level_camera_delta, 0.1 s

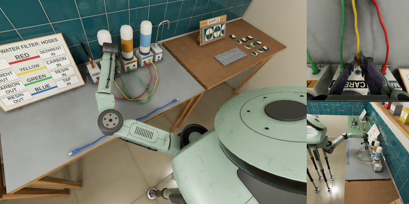R -183 707 627, -9 99 14, -84 0 -54, 13. Base. Camera 1616, 9 83 55, 99 -11 0

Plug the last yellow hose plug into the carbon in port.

R498501502501500500487
